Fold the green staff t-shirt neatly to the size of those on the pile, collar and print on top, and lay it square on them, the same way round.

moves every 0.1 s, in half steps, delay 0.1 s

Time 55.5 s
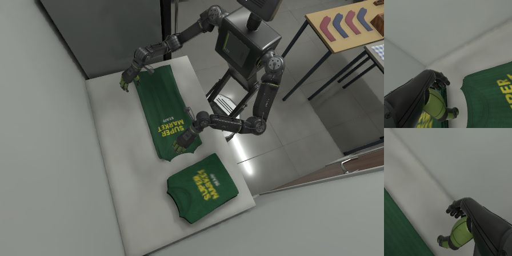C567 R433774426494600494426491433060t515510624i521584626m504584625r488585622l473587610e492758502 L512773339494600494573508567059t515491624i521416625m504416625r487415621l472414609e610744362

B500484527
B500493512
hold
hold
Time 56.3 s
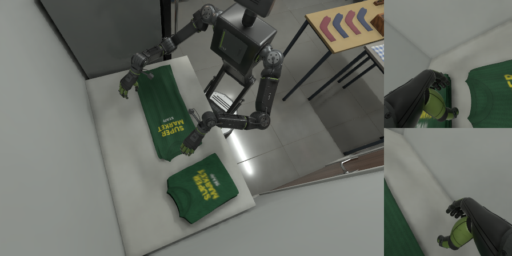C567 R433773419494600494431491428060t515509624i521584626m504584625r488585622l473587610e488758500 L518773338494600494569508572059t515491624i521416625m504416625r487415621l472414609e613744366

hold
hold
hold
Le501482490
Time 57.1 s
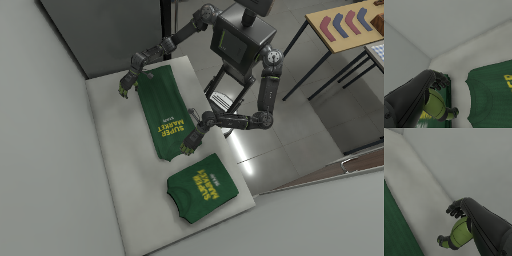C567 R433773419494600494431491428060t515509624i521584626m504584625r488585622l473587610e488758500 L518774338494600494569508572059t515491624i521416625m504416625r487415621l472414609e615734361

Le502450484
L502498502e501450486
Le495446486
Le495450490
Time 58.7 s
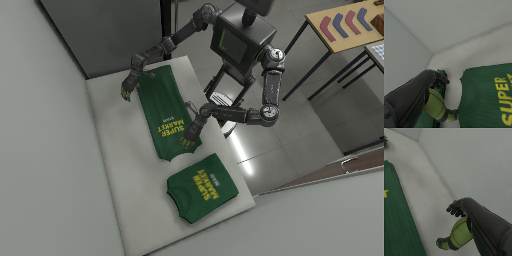C567 R437777417496600493445493417070t515504624i521589626m504589625r488589622l473590609e488758502 L517776353492600495554509584069t515495624i521411625m504411625r487411621l472409608e608713358

R516510494500482498500 L497506551502484504500
R516512494500482498500 L495506553502482504500e465506510
R517512492500480500500 L496506557502482504500
R517510492500478500500 L498506557502480502500
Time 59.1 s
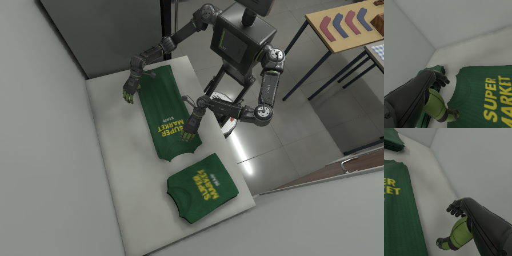C567 R439780415498600493456493410070t515504624i521589626m504589625r488589622l473590609e488759502 L516777363490599496544508589069t515495624i521411625m504411625r487411621l472409608e601715360

R515508492500478498500 L496506559502480502500
R515512492502480498500 L496508559502480504500
R517514490500478498500 L496508563502480504500
R519514490500478498500 L498508562502478504500
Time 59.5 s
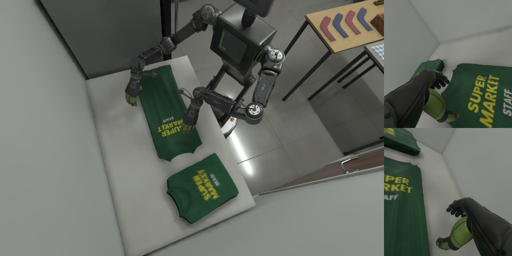C567 R443783414500600494472494404070t515504624i521589626m504589625r488589622l473590609e487758500 L514779376488599496529507595069t515495624i521411625m504411625r487411621l472409608e592719364

R519512492500478498500 L498508562502478504500e455518529
R519512492500476498500 L496508563504480504500
R517512492500476500500 L496508563504480504500
R519512492502478500500 L494512561502478504500
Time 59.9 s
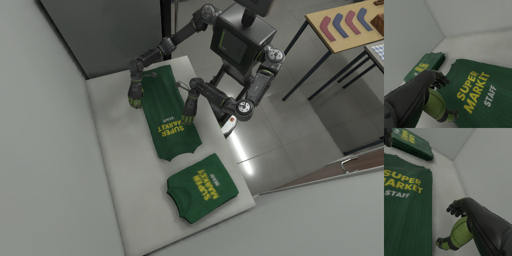C567 R446787412503600494490495401070t515504624i521589626m504589625r488589622l473590609e487757498 L513781390486599496513505599069t515495624i521411625m504411625r487411621l472409608e582725371

R521508492502478498500 L492514559500478504500
R521508492500478498500 L490518557500478502500
R519508494500478500500 L488518556500478504500e457524551
R519508494502480500500 L488516556500478504500
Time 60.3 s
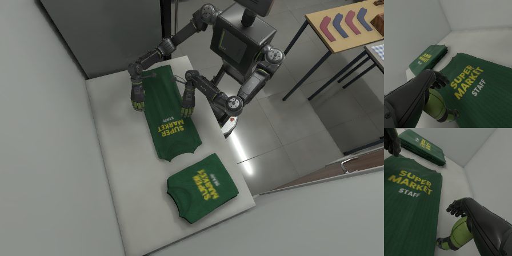C567 R450789410505600495507495400070t515504624i521589626m504589625r488589622l473590609e487756495 L510785403484599495496505600069t515495624i521411625m504411625r487411621l472409608e572731382

R521506494502480500500 L489516553500478504500
R521506494500480500500 L491516551500480504500
R519506494500480500500 L491516547500480504500e471514551
R517506494502482498500 L491516547500480504500e469502549
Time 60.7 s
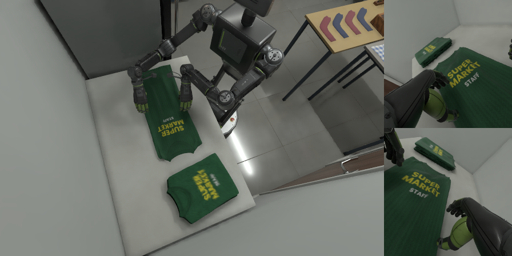C567 R455792408505600497524496403070t515504624i521589626m504589625r488589622l473590609e487755492 L507790415483598492477504597069t515495624i521411625m504411625r487411621l472409608e565736394

R517506494500484498500 L491514545500482504500e471498547
R516512494500486500500 L492516537500486502500e478504542
R510518497500490500500 L495518529500488502500e488510535
R508522499500494500500 L500524518e497520526
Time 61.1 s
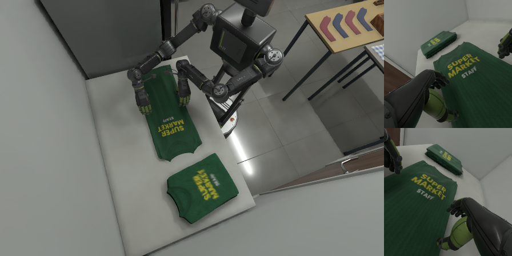C567 R457794407506600498534496406070t515504624i521589626m504589625r488589622l473590609e488755489 L505793423482598490467504594069t515495624i521411625m504411625r487411621l472409608e560737403

R506526499 L501530508500498502500e506530519
R504526500 L502530502e512534515
R502524500 L504528500e513532513
R502518502 L504518500e509524511
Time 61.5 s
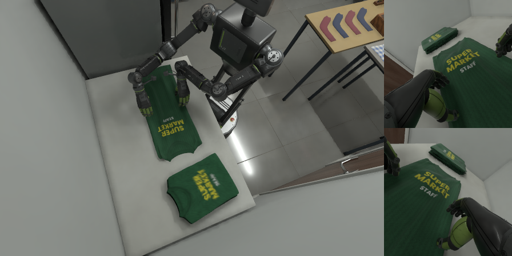C567 R457800407506600498535496406070t515504624i521589626m504589625r488589622l473590609e489755488 L504800425482598490465503593069t515495624i521411625m504411625r487411621l472409608e562744407

L502506500
hold
hold
hold
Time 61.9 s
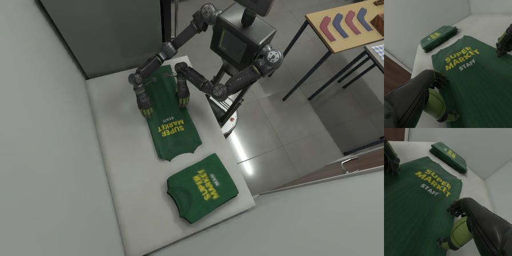C567 R457802407506600498535496406070t515504624i521589626m504589625r488589622l473590609e489756488 L504802425481598490465503593069t515495624i521411625m504411625r487411621l472409608e562745407

R504500500 L504502500
R504504500 L504506500e505512506
R504510500 L504510500e507516507
R504512500 L504512500e507516507
R506512499 L502512498
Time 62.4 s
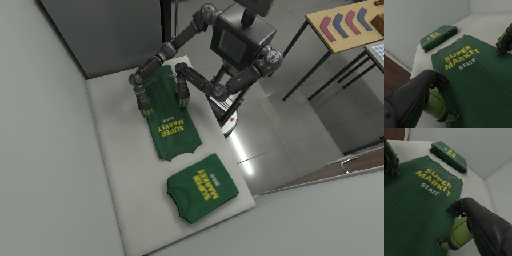C567 R457804407506600498535496406070t515504624i521589626m504589625r488589622l473590609e490756488 L505804425481598490465503593069t515495624i521411625m504411625r487411621l472409608e564748408

R506512501 L504514498
R504512500 L504512500
R504510500 L502512500e505512510
R504508500 L502510500e507514511
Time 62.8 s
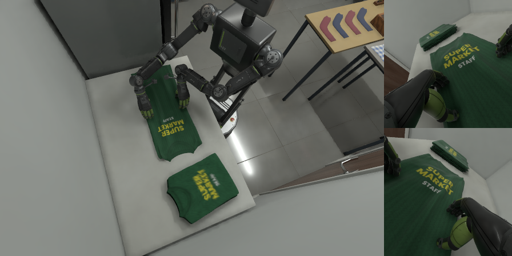C567 R458808407507600498535496406070t515504624i521589626m504589625r488589622l473590609e490757487 L505808424481598489465503593069t515495624i521411625m504411625r487411621l472409608e565750410

R504506500 L504506500e507512507
R504502500 L502502500
hold
hold
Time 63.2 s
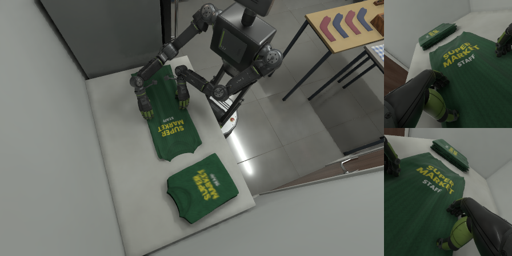C567 R458809407506600498535496406071t515503624i521589626m504589625r488589622l473590609e491757487 L505809424482598489465503593069t515495624i521411625m504411625r487410621l472409608e566752411

Rt500501501 Lr500499500
R504502502r500501500 L504500500
R504504502t500502501 L504504500
R504508502m500501501 L502506500r500500501
Rt501503500i500499500m500499500r500495500l500496501 L502504500
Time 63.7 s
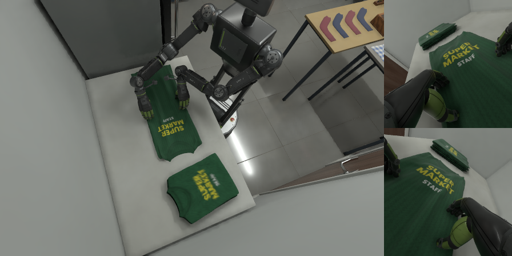C567 R458809406506600498535496406071t515503625i521589626m504589625r488590622l473590609e491757487 L505809424481598489465503593069t515495624i521411625m504411625r488409621l472409608e566752411

Rt501510500i500496500m500497500
R502508502t501517500i500492500m500495500
Rt501518500i500492500m500495500r500497500l500498500
R504508502t500512500i500496500r500496500l500497500 Lt500501501m499499500
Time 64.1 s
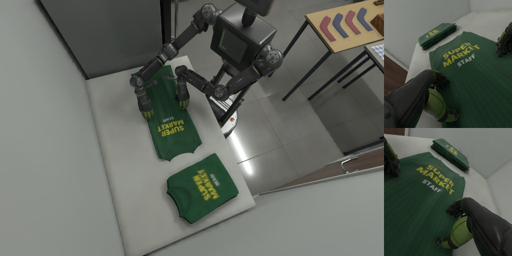C567 R458809407506600499535497406056t515512625i521581626m504585625r488584622l473585610e490756486 L505809424481598489465503593069t515495624i521411625m504411625r488409622l472409608e566752411

Rt500506499i500498500m500496500r500494500l500495500 L502506500
Rt500504499i500498500m500496500r500493500l500494500 L502508500
Rt500503500i500499500m500496500 L502510500r499501500
Rt500503500i500499500r500496500l500497500
